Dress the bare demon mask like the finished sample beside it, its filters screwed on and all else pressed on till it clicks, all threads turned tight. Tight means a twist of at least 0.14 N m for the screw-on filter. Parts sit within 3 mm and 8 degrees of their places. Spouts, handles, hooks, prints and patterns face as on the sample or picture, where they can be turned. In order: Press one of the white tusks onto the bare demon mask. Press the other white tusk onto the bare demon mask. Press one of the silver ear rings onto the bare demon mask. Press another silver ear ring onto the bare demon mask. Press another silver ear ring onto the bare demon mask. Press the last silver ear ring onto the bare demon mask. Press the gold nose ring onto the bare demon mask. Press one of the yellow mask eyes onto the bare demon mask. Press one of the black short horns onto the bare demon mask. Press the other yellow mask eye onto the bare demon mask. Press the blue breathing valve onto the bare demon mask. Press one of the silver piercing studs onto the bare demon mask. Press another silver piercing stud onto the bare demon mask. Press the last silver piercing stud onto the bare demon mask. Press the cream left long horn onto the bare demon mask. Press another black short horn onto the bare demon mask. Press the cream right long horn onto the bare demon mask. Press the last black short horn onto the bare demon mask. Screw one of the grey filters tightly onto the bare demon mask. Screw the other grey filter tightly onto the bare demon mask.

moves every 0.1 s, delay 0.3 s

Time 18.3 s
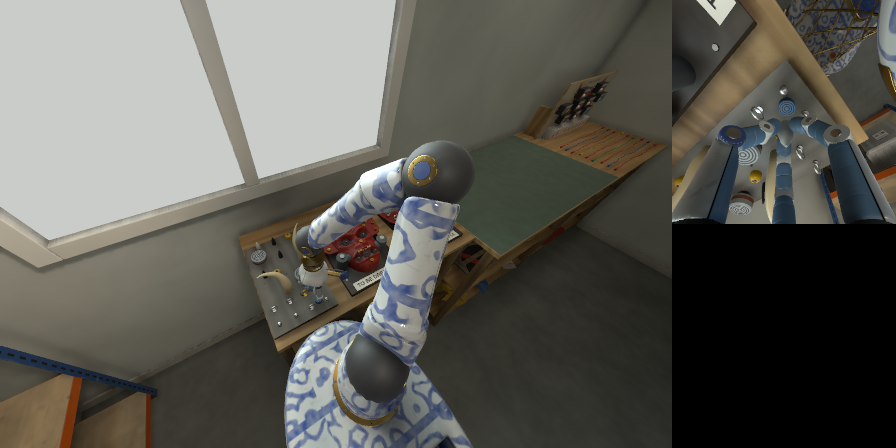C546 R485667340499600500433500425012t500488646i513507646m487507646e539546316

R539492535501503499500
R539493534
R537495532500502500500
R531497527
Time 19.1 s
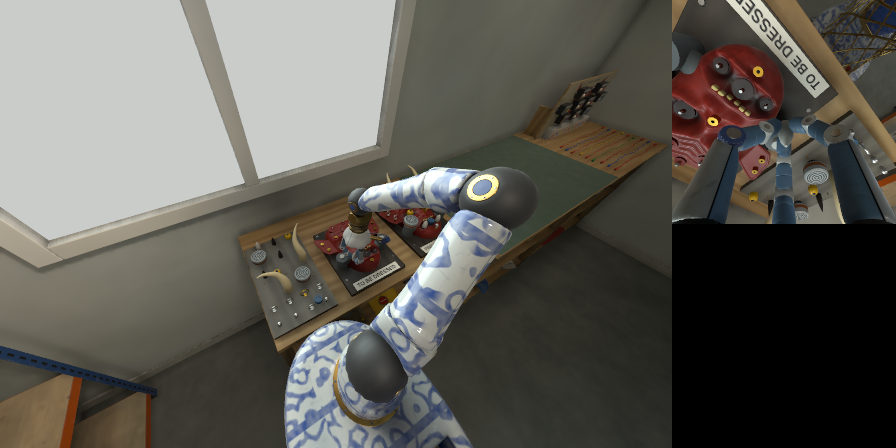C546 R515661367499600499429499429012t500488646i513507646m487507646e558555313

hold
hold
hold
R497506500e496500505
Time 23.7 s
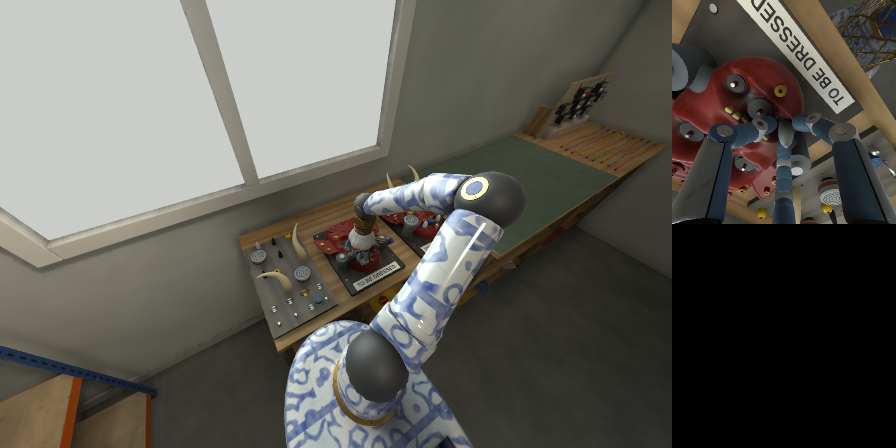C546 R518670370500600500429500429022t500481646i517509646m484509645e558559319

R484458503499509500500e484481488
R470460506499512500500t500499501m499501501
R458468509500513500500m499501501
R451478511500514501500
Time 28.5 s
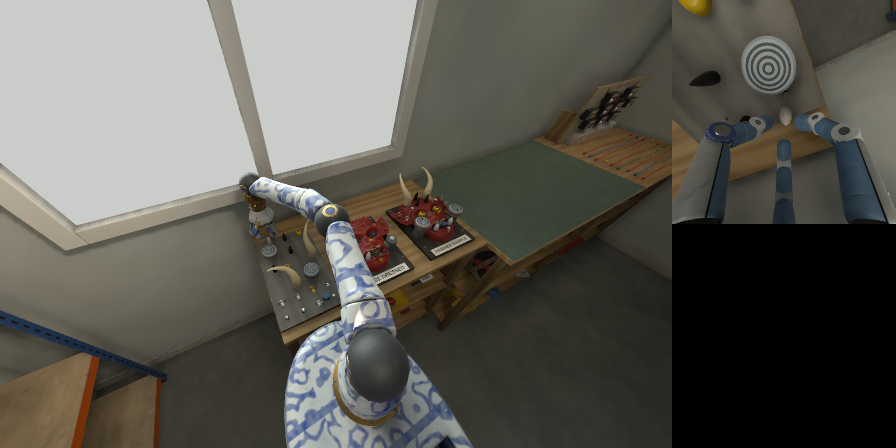C546 R425673399499600500413499549029t500478647i519511646m481511647e494608355

R500513500t500506500i497498501m504497500e500502499
R500508500t500506500i496498500m505497500e499502500
Rt500506500i495497500m505497500
R500501500t500506500i495497500m505497500
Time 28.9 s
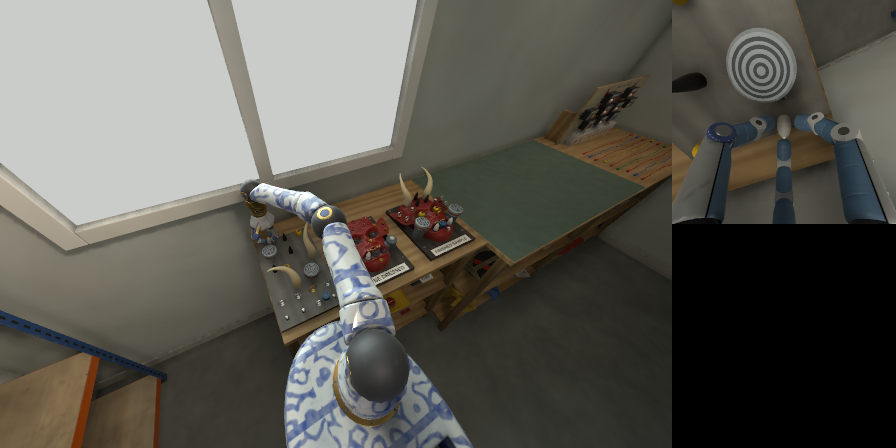C546 R424680400500600500413500549024t500481647i519511647m483510647e491608354

Rt500506500i495497500m505497500
Rt500503498i497498498m503498498
Rt500507495i491495494m509495494
Rt500512493i485491490m515491490
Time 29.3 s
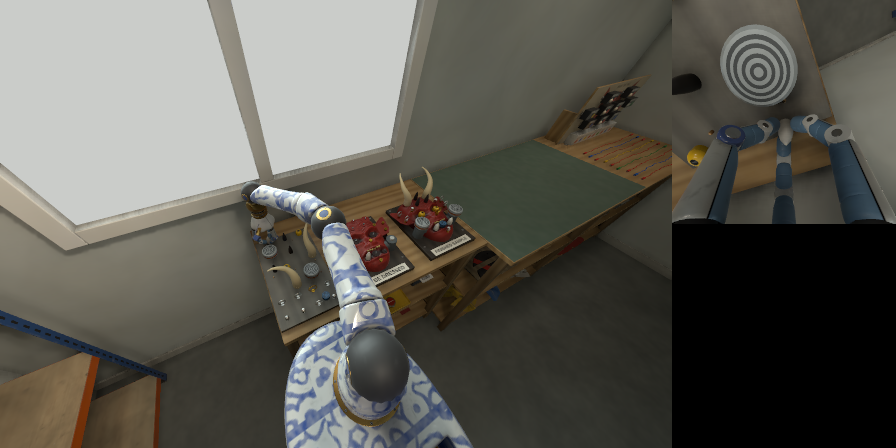C546 R424681400500600500413500549014t500487648i514508648m487508648e491608354

Rt500513493i483490490m517491490
hold
R501498500i484491491
R501491500m516492491e500490499
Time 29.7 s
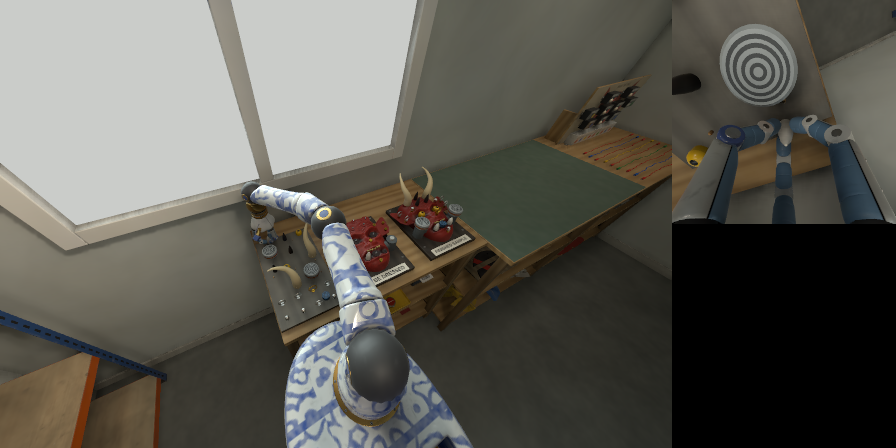C546 R425681400500600500413500549012t500488646i513508646m488507646e491609354

R501480500e499482498
R504466499500501500500e505477498
R510455498500503500500e512473499
R520451496500504500500e523469499
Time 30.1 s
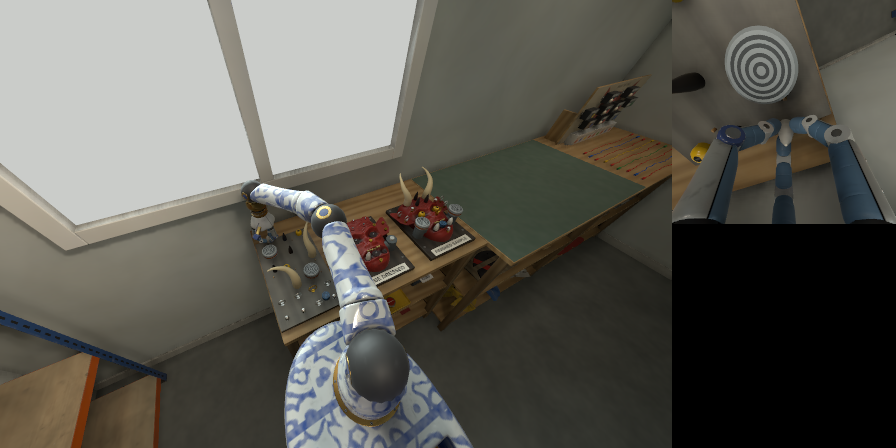C546 R425677400500600500413500549012t500488646i513508646m488507646e491605354

R529454494500504500500
R539461493499504500500
R546469492499505500500
R552478491499505500500
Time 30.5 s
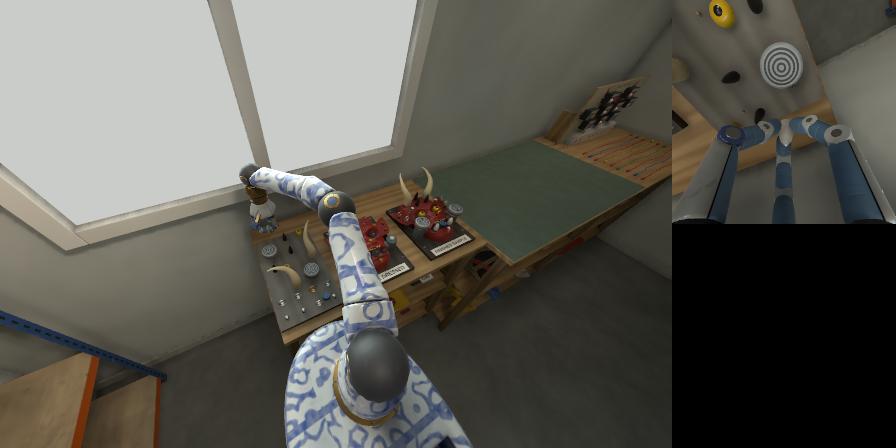C546 R433658398500600501415499553012t500488646i513508646m488507646e501592353

R555484490499506500500
R556490490499506500500
R557495490499505499500
R557499490499505499500
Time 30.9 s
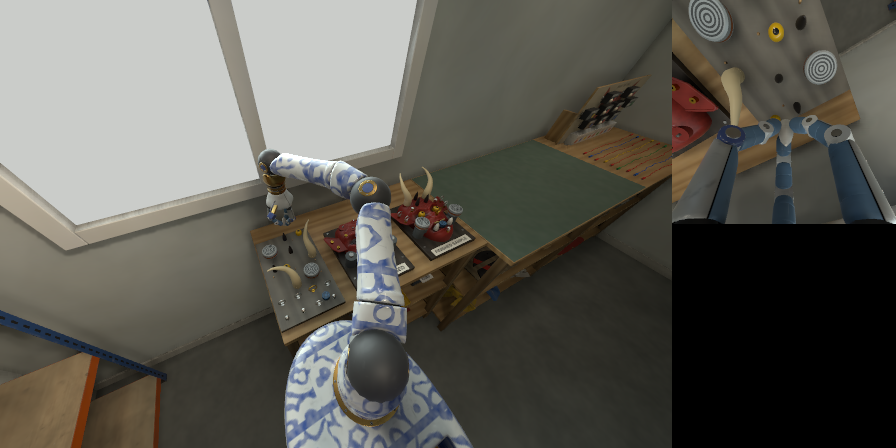C546 R453648395499600501419499559012t500488646i513508646m488507646e522582351

R557502490499506500500
R557503490499506500500
R558503490499506500500e544497476
R558504490499506500500e542499474
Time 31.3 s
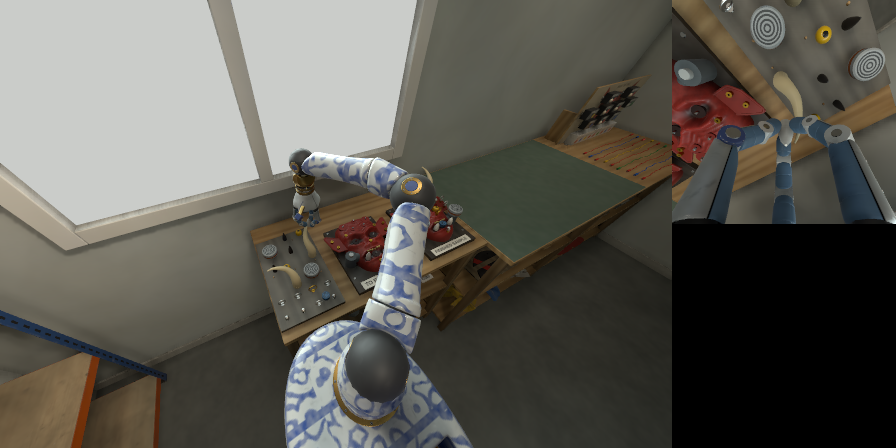C546 R474647391500600501424500565012t500488646i513508646m488507646e538577345

R556504490499506500500e537499473
R556503490500505499500e534499471
R556503490500505499500
R556505490499505499500
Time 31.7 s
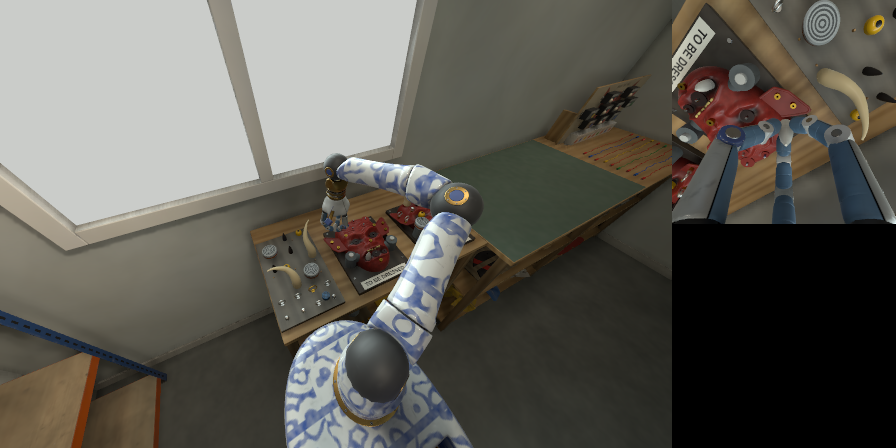C546 R499648387499600500430499571012t500488646i513508646m488507646e557575334

R555509490499505499500
R554514490500505500500
R550519491500504500500
R539524493500503499500i485490491m516493491e518514484
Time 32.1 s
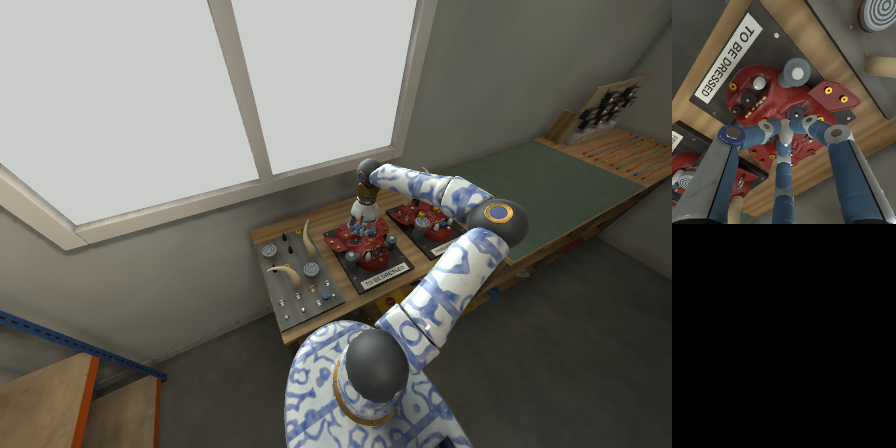C546 R525651382500600500436500577012t500488646i513508646m488507646e574575318

R526527496500503499500
R513522498
R505515498
R500507500
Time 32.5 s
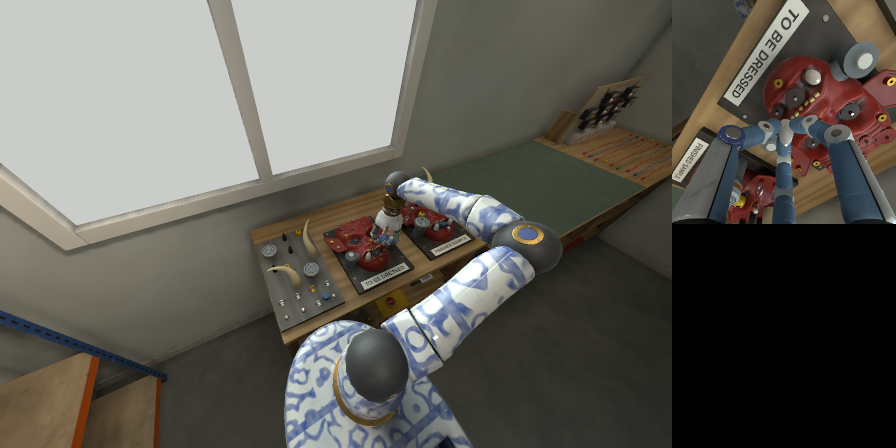C546 R541659379499600500440499580012t500488646i513508646m488507646e581579311

R500503500
R500500500500501500500
hold
hold
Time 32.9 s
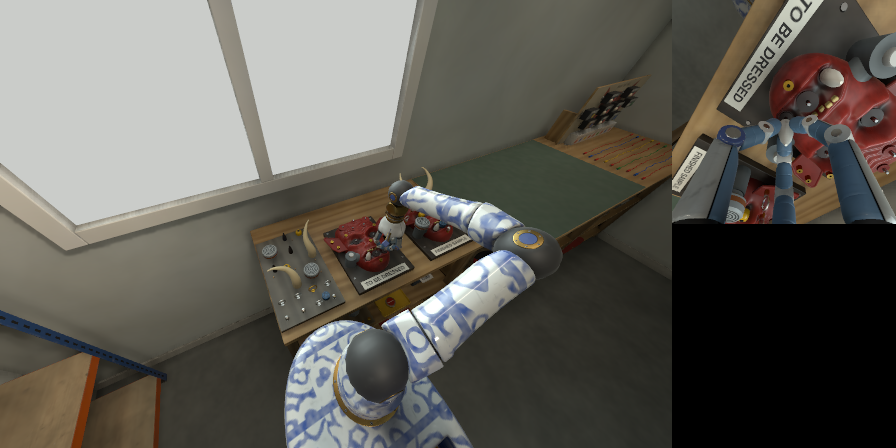C546 R543665379500600500440500580012t500488646i514508646m488507646e583582310

R499502501
R499504501
R499505501
R500504500
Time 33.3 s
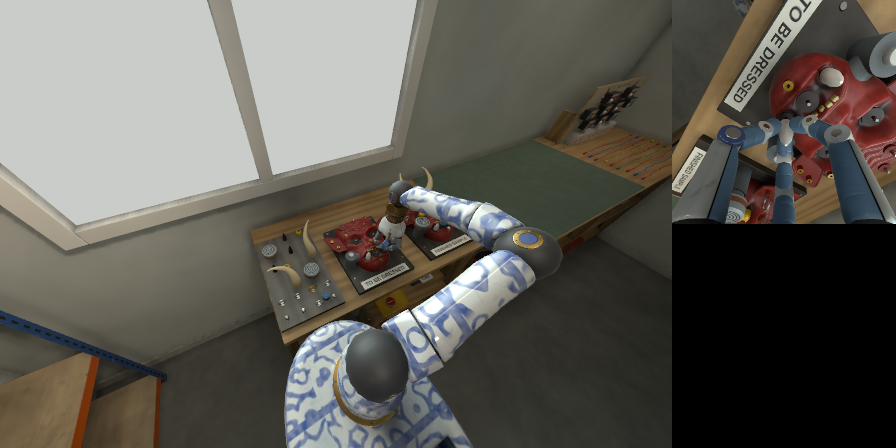C546 R543665379500600500441500581012t500488646i514508646m488507646e583582311

R500504500
R500505500
R500505500
R500504500
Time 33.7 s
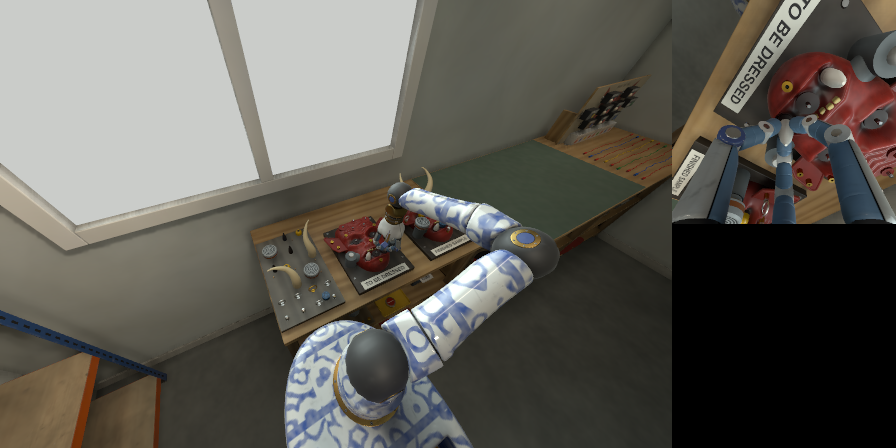C546 R543667379500600500441500581012t500488646i514508646m488507646e583583311

hold
hold
hold
R500503500t500518490i476486484m524487484
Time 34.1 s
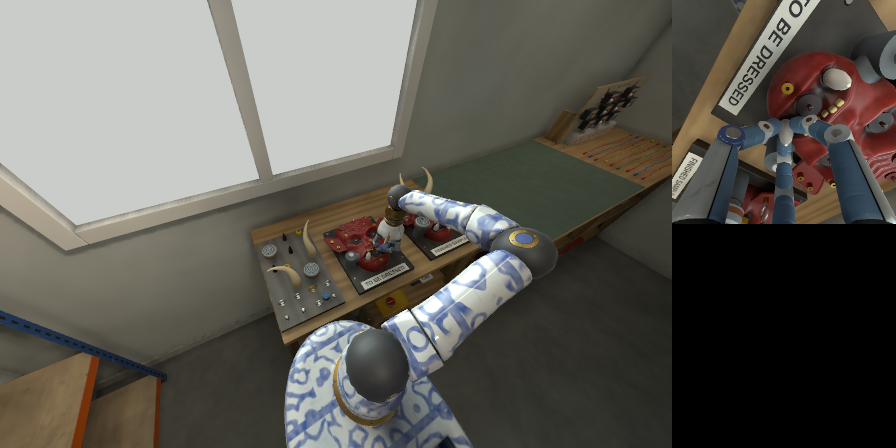C546 R543669379500600500441500581012t500488646i514508646m488507646e583584312

R500506500t500524485i470483477m530484477
R500507500i469482476m530484476
R500509500
R500510500
R500511500t500524485m529483477
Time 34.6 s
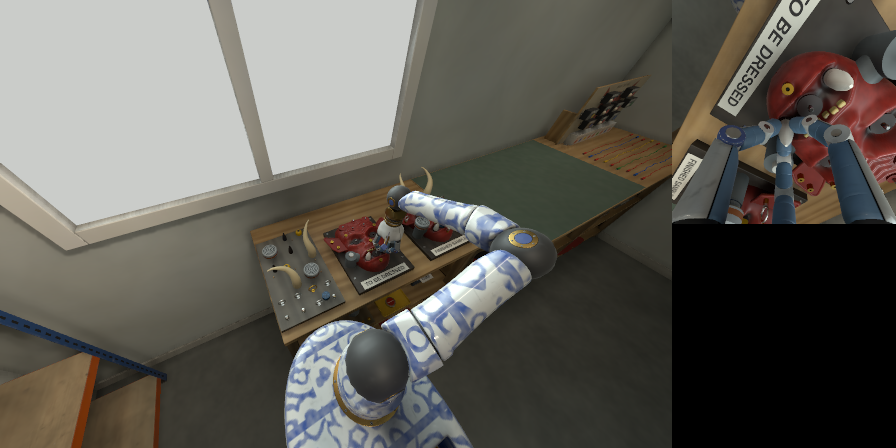C546 R543670380500600501441499581011t500489646i513508646m489507645e584584312

R500511500499500500500
hold
hold
R500507500
R500503500
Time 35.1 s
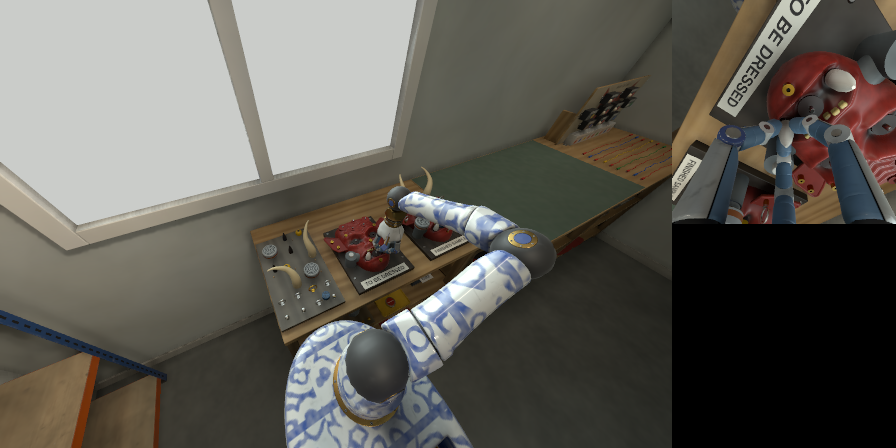C546 R543670380500600501441499581010t500489645i513508645m489506645e584585313

R499501500
R499500500t500518489i476486484m523487484
R500499500t500507497i491495496m509495496
Rt500499500i500501500m500501500
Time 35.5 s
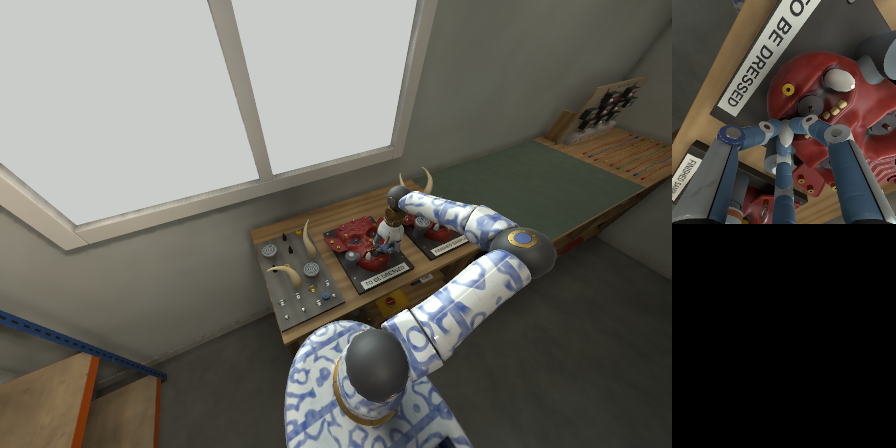C546 R543670379500600500441500581010t500489645i513508645m489506645e583584312

Ri501501500m499501500
Rt500499499i501501499m499501499
Rt500499499i501501499m499501499
Rt500496499i503502499m497502499
hold
Rt500496500i502501500m498501500
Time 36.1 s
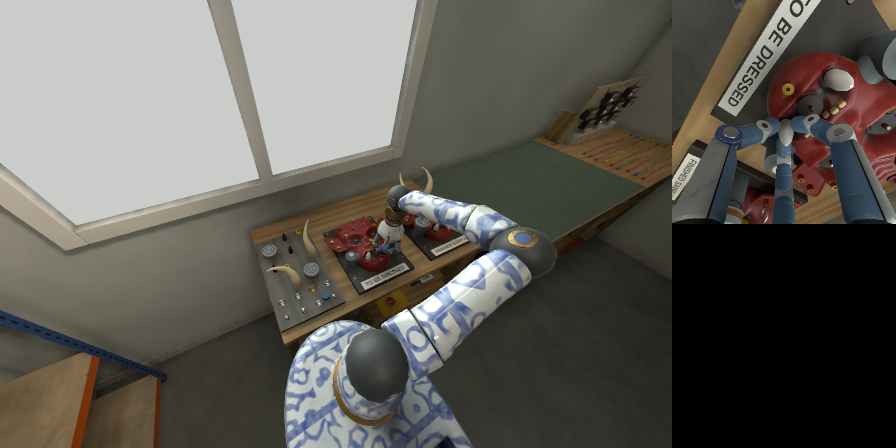C546 R543670379500600500441500581016t500486646i515509646m486508646e583584312

Rt500497501i500500501m498501501
Ri500500501
R500498500t500498501
R499496500m499501501
R499489500
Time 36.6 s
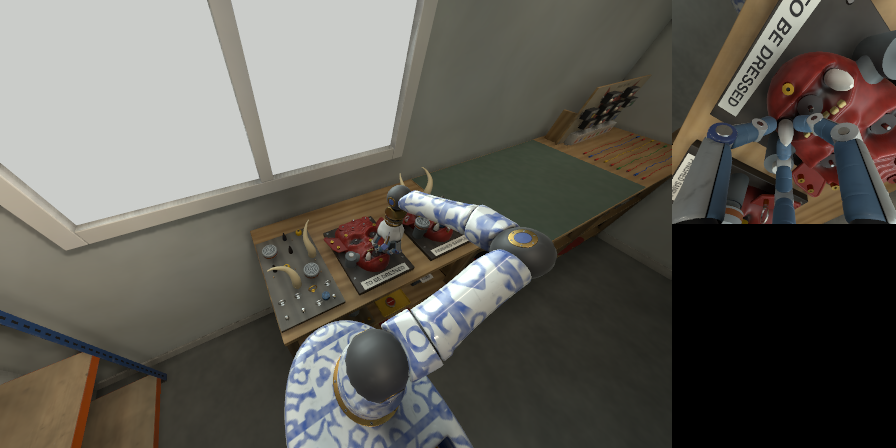C546 R543670379500600500441500581024t500481646i518511646m483510646e583584312

R498481499t500499500i501500500
R493475496500501500500m499500500
R484473492500502500500e495486495
R471479486500503500500e493486498
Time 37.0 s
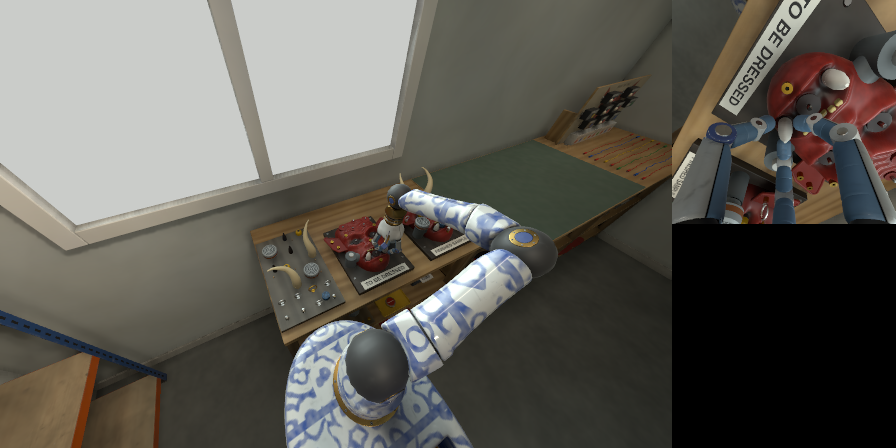C546 R543666379500600500441500581026t500480646i518511646m482510647e583582311

R461488481500503500500e491486502
R456497478500503500500
R454504477500504501500
R454509477499504501500
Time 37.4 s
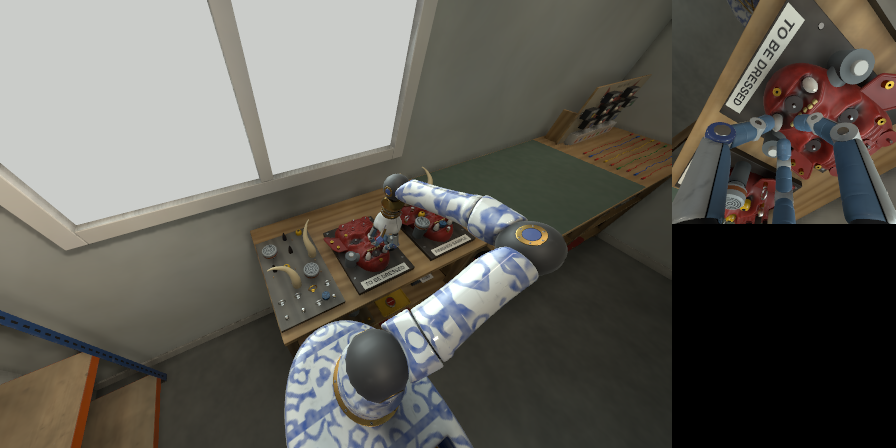C546 R534657375500600501444500583027t500479646i519511646m481510647e580575310

R454511477499504501500e484495518
R454512477499504501500e482496521
R454514477500504501500e479497523
R456516479500504501500
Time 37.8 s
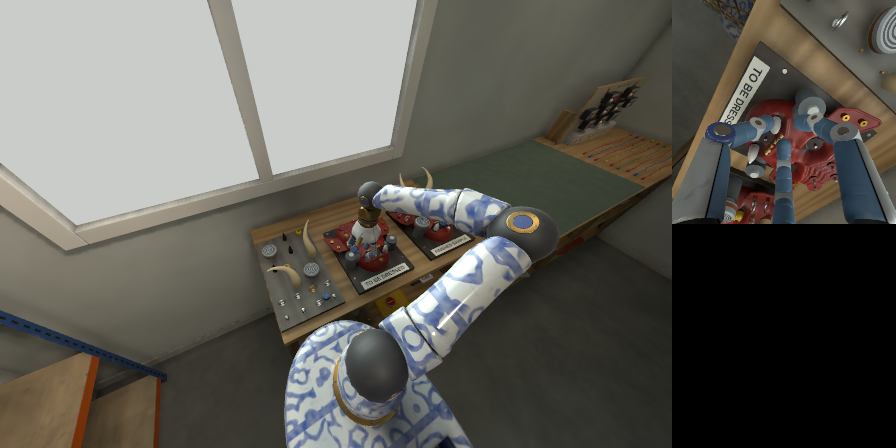C546 R518658366501600501448500585027t500479646i519511646m481510647e575571313

R460518480500503501500
R469519484500502501500
R477520488499502501500
R487517494
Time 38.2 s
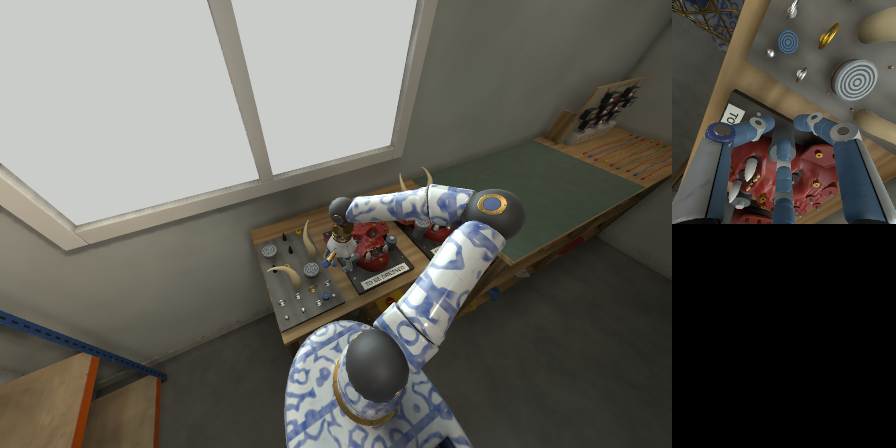C546 R497665355501600500454500589027t500479646i519511646m481510647e563569326

R494512497500501500500
R499505499
hold
hold
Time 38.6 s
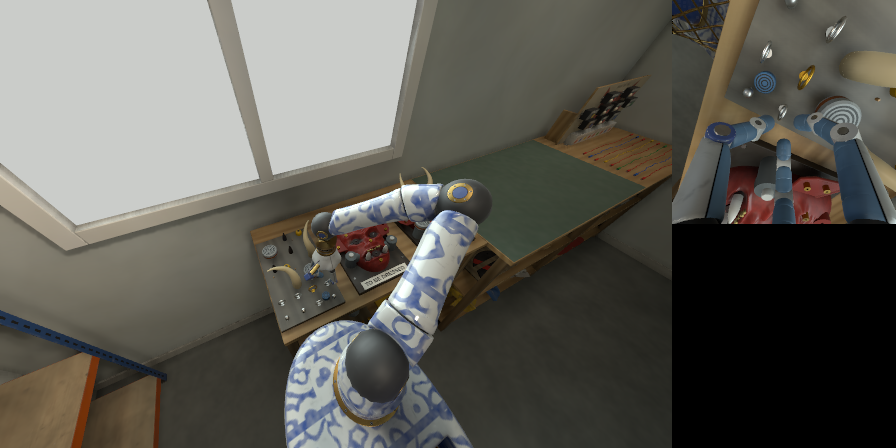C546 R488673351500600500456500590027t500479646i519511646m481510647e557571332

R500500500
R500501500
R500506500
R500511501
